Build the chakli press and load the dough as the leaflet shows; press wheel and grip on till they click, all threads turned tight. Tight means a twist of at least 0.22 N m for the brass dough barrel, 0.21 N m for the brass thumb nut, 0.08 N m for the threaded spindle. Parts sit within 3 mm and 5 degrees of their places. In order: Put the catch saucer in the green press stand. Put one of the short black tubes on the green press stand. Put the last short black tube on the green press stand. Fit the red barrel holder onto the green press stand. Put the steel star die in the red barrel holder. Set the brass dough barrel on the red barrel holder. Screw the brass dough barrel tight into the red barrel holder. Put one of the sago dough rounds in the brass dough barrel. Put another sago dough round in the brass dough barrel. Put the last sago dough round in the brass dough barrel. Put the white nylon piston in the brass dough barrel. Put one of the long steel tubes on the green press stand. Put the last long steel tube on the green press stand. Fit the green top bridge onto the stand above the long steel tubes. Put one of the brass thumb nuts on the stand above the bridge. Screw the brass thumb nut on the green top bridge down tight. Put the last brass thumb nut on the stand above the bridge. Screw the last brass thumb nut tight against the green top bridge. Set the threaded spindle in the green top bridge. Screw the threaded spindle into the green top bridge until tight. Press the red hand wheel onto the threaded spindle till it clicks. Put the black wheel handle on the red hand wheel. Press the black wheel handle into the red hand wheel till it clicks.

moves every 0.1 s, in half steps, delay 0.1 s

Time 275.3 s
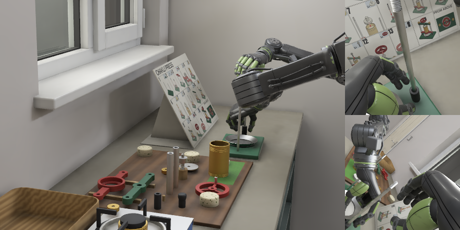C514 R569590741456581461463444426030t515525624i521569626m504570625r488570622l472572609e664580755 L565627720514590540592503461037t516480624i525428625m507429625r490460558l479461553e555572620

L493394483r500500503e476440484
L499378494r500500502l500500502e479434496
L504370497500500500500r500500502e482432504
L504370497r500500502l500500502e487432507
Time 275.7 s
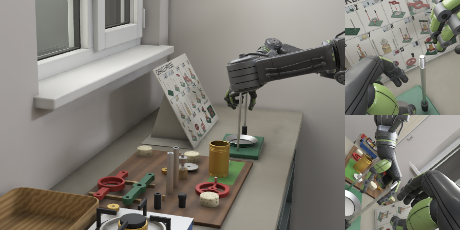C514 R569590741456581461463444426030t515525624i521569626m504570625r488570622l472572609e664580755 L563604717514590541592503461041t515481625i524426626m507425625r490460563l479461557e550560616

L500372490r500500502l500500502e490432500
L491378477498498500500r500500502e492434491
L477406446496496501500r500500502l500500502e492446459
L462442414492494502500e491462424
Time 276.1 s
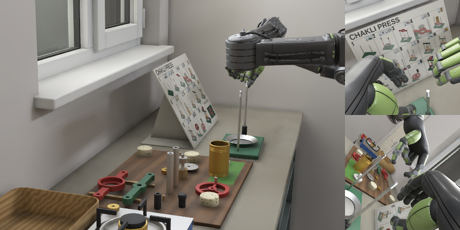C514 R569590741456581461463444426030t515525624i521569626m504570625r488570622l472572609e664580755 L562577713513591540593503462041t515481625i524426626m507425625r490460565l478461559e548546615

L452480391490492500500
L448506386490490500500
L448522386490490500500
L449524388490490502500e523502389
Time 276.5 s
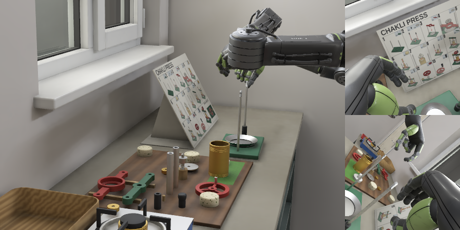C514 R569590741456581461463444426030t515525624i521569626m504570625r488570622l472572609e664581756 L550575687510594534595501469041t515481625i524426626m507425625r490460566l478461560e548542590

L448522386490490502500
L451522388490490502500
L451524388488490500500
L449520388488490500500
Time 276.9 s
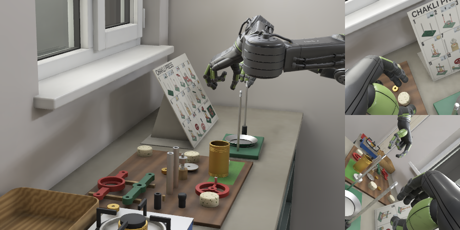C514 R569590741456581461463444426030t515525624i521569626m504570625r488570622l472572609e664580755 L538581662507596527597500477041t515481625i524426626m507425625r490460566l478461560e557542566

L449520388490490500500
L451520388490490502500
L451522388490490502500
L449522390490490502500
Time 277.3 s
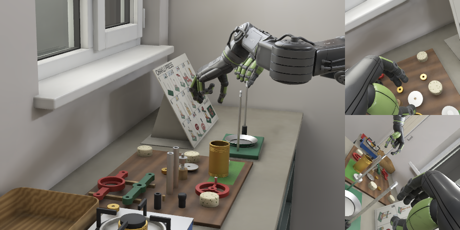C514 R569590741456581461463444426030t515525624i521569626m504570625r488570622l472572609e664580755 L528585641505598521598499483041t515481625i524426626m507425625r490460566l478461560e566541552

L449520388488490502500
L451520388488490502500
L451520389490490502500
L451522389490490500500e537496472
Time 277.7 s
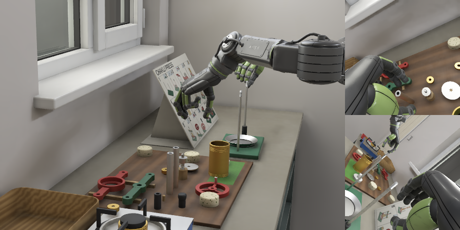C514 R569590741456581461463444426030t515525624i521569626m504570625r488570622l472572609e664580755 L516590616503599514600499490041t515481625i524426626m507425625r490460566l478461560e579539541

L451522388490490500500e528502478
L451520389490490502500
L449520390489490504500
L452530393488490502500
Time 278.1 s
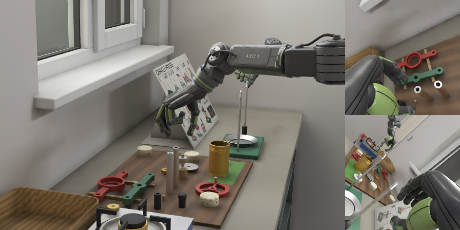C514 R568590741456581461463444426030t515525624i521569626m504570625r488570622l472572609e664580755 L505596591501600507600499497041t515481625i524426626m507425625r490460566l478461560e586538536

L458550402490490502500
L466572421492492502500
L478584449
L489582476
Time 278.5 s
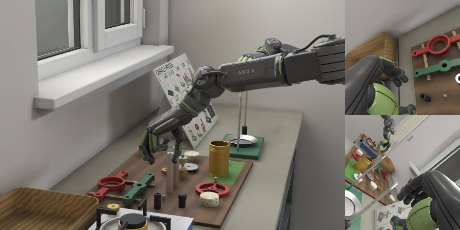C514 R569590741456581461463444426030t515525624i521569626m504570625r488570622l472572609e664580755 L496609571501600501600499504041t515481625i524426626m507425625r490460566l478461560e586538537

L499568494498498502500
L502548502
L504522501
L504504501500500500500
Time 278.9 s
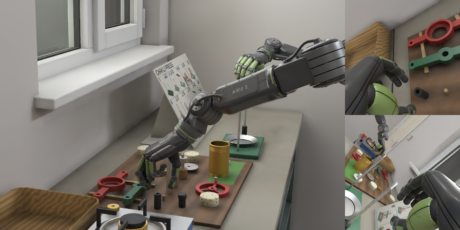C514 R568590741456581461463444426030t515525624i521569626m504570625r488570622l472572609e664580755 L495622570500600500600500504041t515481625i524426626m507425625r490460566l478461560e581540539

hold
hold
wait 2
L503496504
hold
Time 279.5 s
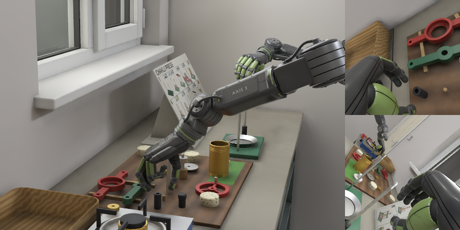C514 R568590741456581461463444426030t515525624i521569626m504570625r488570622l472572609e664580755 L495623570500600500600500505041t515481625i524426626m507425625r490460566l478461560e581540540

L503496504
hold
hold
hold
L499506506t500498500i500501500
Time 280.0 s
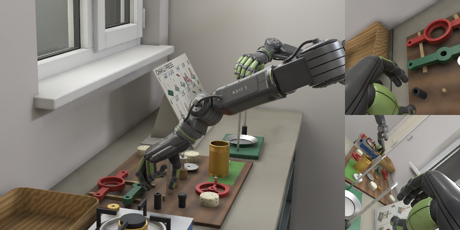C514 R568590741456581461463444426030t515525624i521569626m504570625r488570622l472572609e664580755 L495622570500600500600500504041t515481625i524426626m507425625r490460566l478461560e581540540

L496516513t500493499i500504500m500502500r500500499l501500499
L495524513t500497500i500502500m500501500r499500500
L496528509t500493499i500504499m500504499r500500499l500500498
L499526504t500499500i500501500m500501500r500500501l500500501
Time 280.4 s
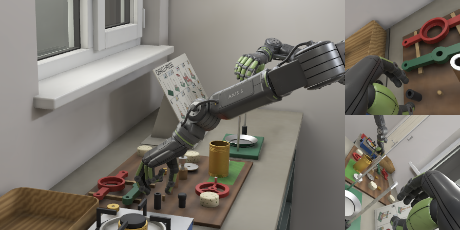C514 R568590741456581461463444426030t515525624i521569626m504570625r488570622l472572609e664580755 L494627572500600500600500504034t516477624i524429626m507427625r490460566l479461559e578541541

L502520502t499501500i500499500m500502500l500500501
Lm500500501
Li500499500
L502496502
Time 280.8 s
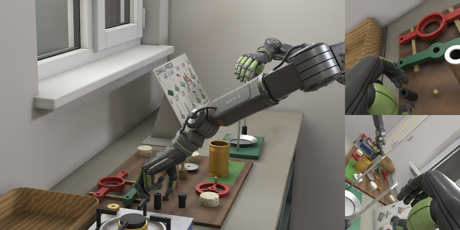C514 R569590741456581461463444426030t515525624i521569626m504570625r488570622l472572609e664580755 L494631573500600500600500504034t515477624i524428625m507428625r490460566l479461560e576542543

hold
Lt500496500i500505500m500505500
hold
Lt500496500i500505500m500505500
Lt500496500i500505500m500505500
Li500505500m500505500
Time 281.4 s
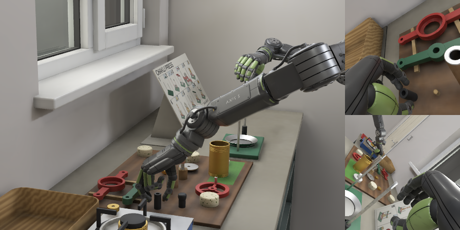C514 R568590741456581461463444426030t515525624i521569626m504570625r488570622l472572609e664580755 L493631573500600500600500505025t515473624i524433625m507433625r490460566l479461560e576543543

Lt500496500i500505500m500506500
Lt500496500i500505500m500506500
Lt500496500i500505500m500506500
Lt500496500i500505500m500506500
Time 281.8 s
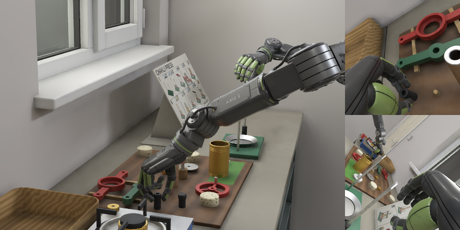C514 R569590741456581461463444426030t515525624i521569626m504570625r488570622l472572609e664580755 L493631573500600500600500504015t515469624i524439625m507440626r490460567l479461560e576543543

Lt500501500i500506500m500503500
Lt500497499i500502499m500502499r500500499
Lt501491497i499503498m499503497r500500498l500500498
Lt501486496i499503498m499504497r500500497l501500497
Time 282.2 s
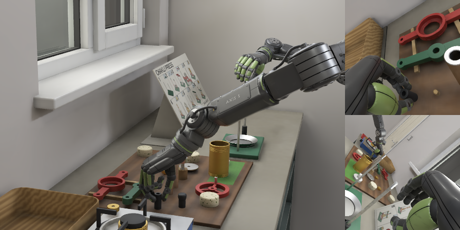C514 R569590741456581461463444426030t515525624i521569626m504570625r488570622l472572609e664580755 L493631573500600500600500504011t515470625i524443626m507444626r490460566l479461560e576542543

Lt501489497i499503499r500500497
Lt501491498i499504499m500504499r500500497l501499497
L502484502t501492498r500500497
L504468501i499505498r500500497l500500498
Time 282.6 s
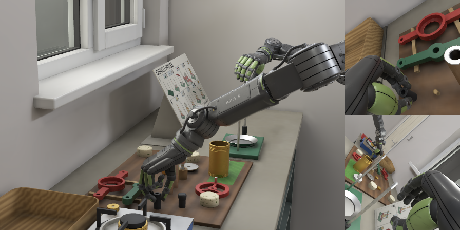C514 R568590741456581461463444426030t515525624i521569626m504570625r488570622l472572609e664580755 L494631573500600500600500504009t515467624i524442626m506443625r490460563l479461557e576542543

L511454506500502500500r500500497l500500498
L523446514500504500500
L547452531500508500500r500499497l500499498
L570462551500512500500e534490475
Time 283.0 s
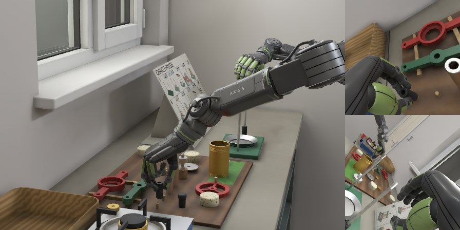C514 R568590741456581461463444426030t515525624i521569626m504570625r488570622l472572609e664580755 L496623574500600500600500503009t515467624i524442625m506443626r490460559l479460554e580540540

L586464564500514500500e538492476
L596462572500516500500t501490497i499506498m500505497r499499498l500499498e538490478
L599460576500518500500t501489497i498506498e531490483
L596458583500518500500t501488496m500506497e520494490
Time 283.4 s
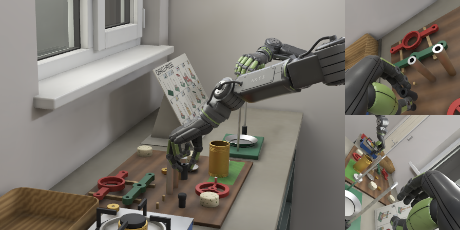C514 R569590741456581461463444426030t515525624i521569626m504570625r488570622l472572609e664580755 L513614587500600500600500493009t515467624i524442625m506444625r490459557l479459552e588537535

L589456588500518498500r500498499e502500500
L580456594500518498500e484506509
L570454602502518498500i499507498
L561454608502518498500
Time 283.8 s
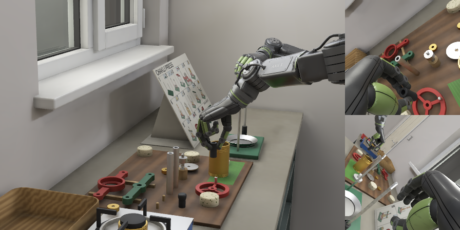C514 R569590741456581461463444426030t515525624i521569626m504570625r488570622l472572609e664580755 L532605606499600500598501480009t515467624i523442625m507444625r490457556l478459551e590537534

L550452614500518500500
L542450618500518500500
L536450619500518500500
L532450618500516500500e406506601
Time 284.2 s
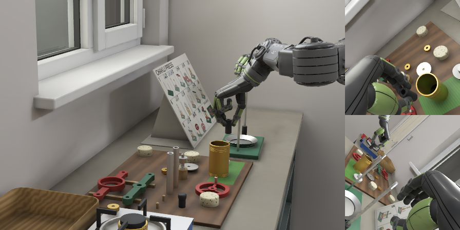C514 R568590741456581461463444426030t515525624i521569626m504570625r488570622l472572609e664580755 L543594633500600500594500465009t515467624i524442625m507444625r490457556l478459551e569542550

L532450618500516500500e413498615
L532450618500518500500e426492619
L531454614500518498500e440492618
L528454609502516500500e454484617
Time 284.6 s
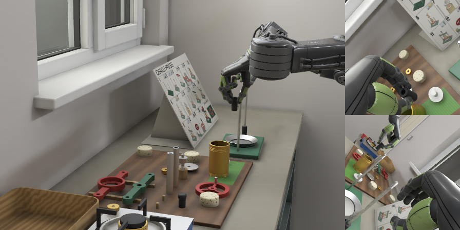C514 R568590741456581461463444426030t515525624i521569626m504569625r488570622l472572609e664581755 L549585656500600499589500455009t515467624i524442625m507444625r490457556l478459551e555542569

Re500496500 L525460595502514500500e470482602
L522466577502512500500
L518474558500508500500
L514480540500506502500
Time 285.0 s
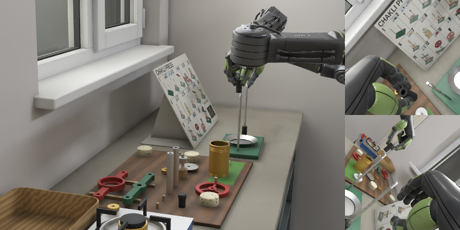C514 R569590741456581461463444426030t515525624i521569626m504569625r488570622l472572609e664580755 L554576678501600500584499445009t515467624i524442625m507444625r490457556l478459551e548537594

L506488521
hold
hold
hold
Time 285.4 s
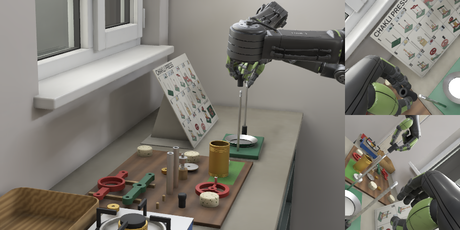C514 R569590741456581461463444426030t515525624i521569626m504569625r488570622l472572609e664580756 L555574682500600500583500444009t515467624i524442625m507444625r490457556l478459551e547537597

hold
hold
L504500497
hold
hold
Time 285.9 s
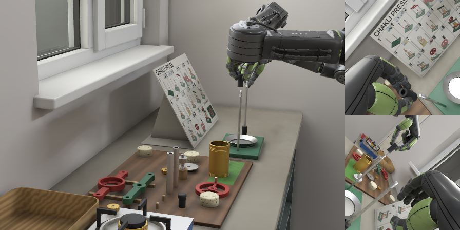C514 R569590741456581461463444426030t515525624i521569626m504569625r488570622l472572609e664580756 L555575682500600500583500444009t515467624i524442625m507444625r490457556l478459551e547537597

L502498498t500489497m499505498
hold
hold
L502500502502500500500
L503504504
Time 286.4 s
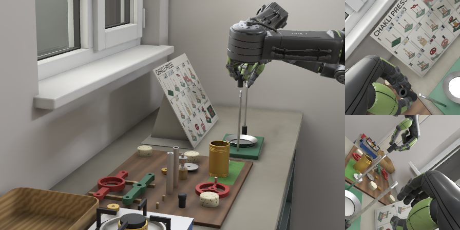C514 R569590741456581461463444426030t515525624i521569626m504569625r488570622l472572609e664580755 L555575682500600500583500444009t514467624i524443625m506444625r490457556l478459551e547537597

L505506505502500500500
L505506505502500500500
L505504505502500500500
L505504505502500500500
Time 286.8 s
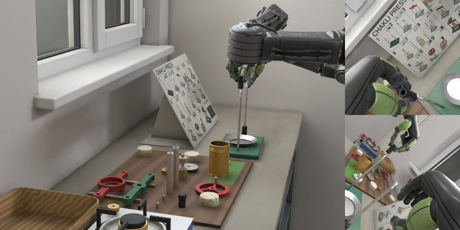C514 R569590741456581461463444426030t515525624i521569626m504569625r488570622l472572609e664580755 L556576683500600501583501444009t514467624i524443625m506444625r490457556l478459551e547538597

L505506503
L502508502
L502508500
L502508498
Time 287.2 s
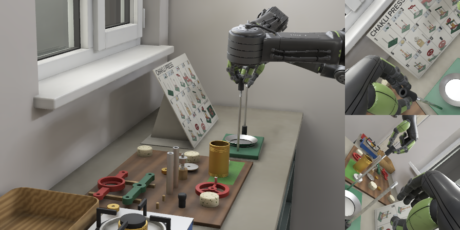C514 R569590741456581461463444426030t515525624i521569626m504569625r488570622l472572609e664580755 L556578684500600502583501444009t514467624i524443625m506444625r490457556l478459551e547539598

L502508498
L502508498
L502508500
L502506500
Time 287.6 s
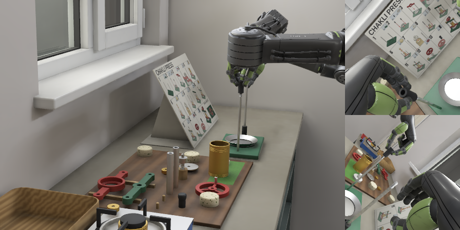C514 R569590741456581461463444426030t515525624i521569626m504569625r488570622l472572609e664580755 L556580684500600502583501444009t514467624i524443625m506444625r490457556l478459551e547541598

hold
L502500498
hold
hold
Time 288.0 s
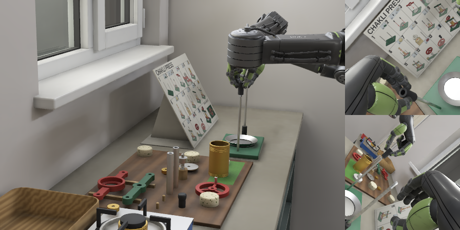C514 R569590741456581461463444426030t515525624i521569626m504569625r488570622l472572609e664580755 L556581684500600502583501444009t514467624i524443625m506444625r490457556l478459551e547541598

L502510500
L502524500502500500500
L500536498509500494500t502490497m500504498
L499540494518500488500
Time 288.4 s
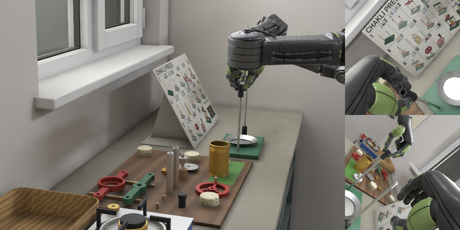C514 R569590741456581461463444426030t515525624i521569626m504569625r488570622l472572609e664580755 L556584684501600503583501444009t514467624i524443625m506444625r490457556l478459551e547542597

L496540493525500485500m500504499
L496540493529502482500t501492498i499505498m500502500e516526438
L496542493531502480500t500494499r500500501
L496546493529500480500t500492498
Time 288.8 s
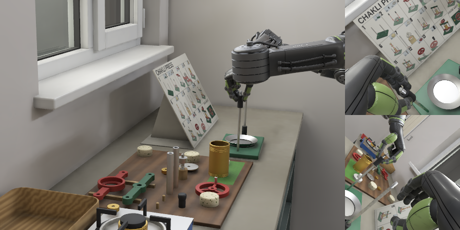C514 R569590741456581461463444426030t515525624i521569626m504569625r488570622l472572609e664580756 L556593684512597519582501443009t515467624i524443625m506444625r490457556l478459551e550549586

L497554495524500485500i498506498m500503499
L497564496514500491500t500490497
L498570498507500496500r500500499
L498572500i499507497
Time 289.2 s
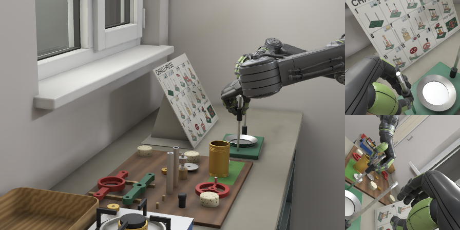C514 R569590741456581461463444426030t515525624i521569626m504569625r488570622l472572609e664580756 L556605683523591535582501443010t515468624i524442626m506443626r490457556l478459551e554556576

L498570500
L496568499
L496560499
L498550498e504518509
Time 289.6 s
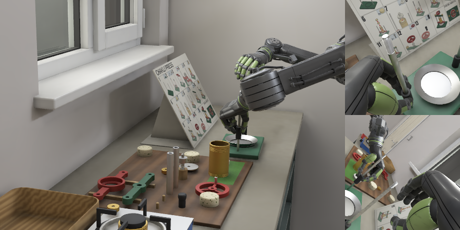C514 R569590741456581461463444426030t515525624i521569626m504569625r488570622l472572609e664580756 L556622684524590536582501443010t515468624i524443625m506444626r490457556l478459551e556565577

L498536498
L496524499
L496512499
hold
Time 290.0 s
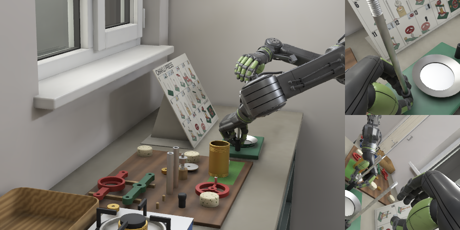C514 R569590741456581461463444426030t515525624i521569626m504569625r488570622l472572609e664580756 L556629684524590536582501443010t515468624i524443625m506444626r490457556l478459551e557567578

hold
hold
L500498500500500500500t499495498i499503499m500501499
L504496499500502500500t500499500i500499500m500499500
L504496499500504500500t500502500i500498500m500498500
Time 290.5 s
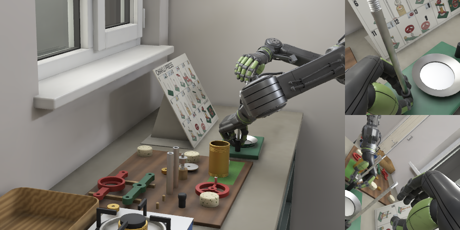C514 R569590741456581461463444426030t515525624i521569626m504569625r488570622l472572609e664580756 L556629684524590536582501443011t515469624i524443625m506444625r490457556l478459551e557567578

L502496498t500504500i500496500m500496500
L491490484500500500500t500511500i500489500m500486500r500501502l500501501
L481478467500496500500t500521500i500477500m500475500r500503503l500502505
L479448466t500529500i500469500m500469500r500502506
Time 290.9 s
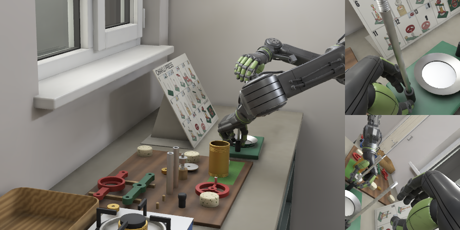C514 R568590741456581461463444426030t515525624i521569626m504569625r488570622l472572609e664580756 L554628681524590536582501442027t515476624i524434625m506434625r490458557l478459551e557566576

L482418473t500524500i500473500m500473500r500501504
L479396476498500502500l501500502
L472392471496500503500i499494500r500500502l501500502
L445428450493500504500
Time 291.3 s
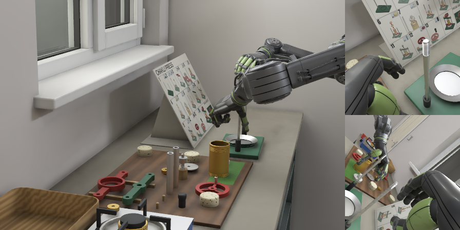C514 R569590741456581461463444426030t515525624i521569626m504569625r488570622l472572609e664580756 L549610675523591536582502443085t515503625i524404625m506404626r490459561l478461556e557556569

L418470427489498506500r500500502l500500502
L403494415487498507500r500500502l500500502
L401496414487498507500r500500502
L403496415487498509500r500500502
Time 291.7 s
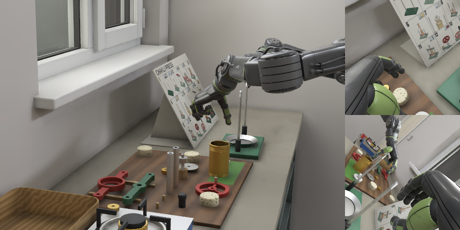C514 R569590741456581461463444426030t515525624i521569626m504569625r488570622l472572609e664580756 L531604659518594528583501444086t515504625i523403626m506403626r490460564l478461559e562548559

L406496417489498508500
L404496417487498509500e506484489
L403496415487498509500
L403496415487498509500
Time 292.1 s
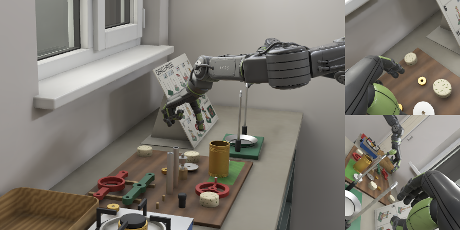C514 R568590741456581461463444426030t515525624i521569626m504569625r488570622l472572609e664580756 L506604638512597519584501446086t515504625i523403626m506403626r490460566l478461559e565544554

L405498415487498507500
L404498417487498509500
L404496417486498509500
L406496417486498509500
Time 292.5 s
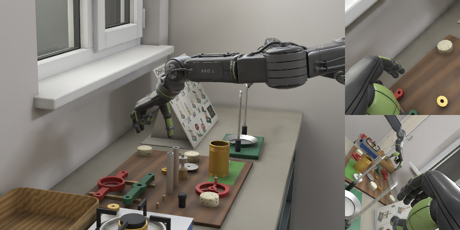C514 R568590741456581461463444426030t515525624i521569626m504569625r488570622l472572609e664580756 L487604622507599512585500447086t515504625i523403626m506403626r490460566l478461559e564545556

L408500419487498509500
L416522425489498508500
L425542433489498506500
L448564453491500506500
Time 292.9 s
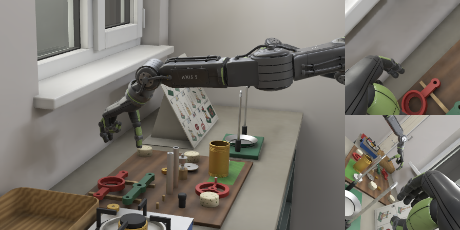C514 R568590741456581461463444426030t515525624i521569626m504569625r488570622l472572609e664580756 L467607605502600504585500448086t515504625i523403626m506403626r490460566l478461559e558548565

L471580475
L489578488496500503500
L499560496
L504532499
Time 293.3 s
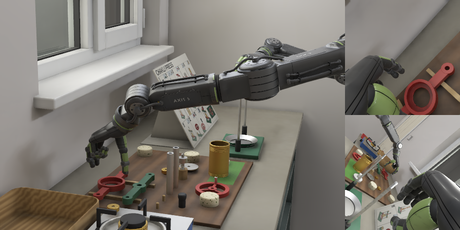C514 R568590741456581461463444426030t515525624i521569626m504569625r488570622l472572609e664580756 L461623599501600500585500448086t515504625i523403626m506403626r490460566l478461559e553557578

L504510501
hold
hold
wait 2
L504494501
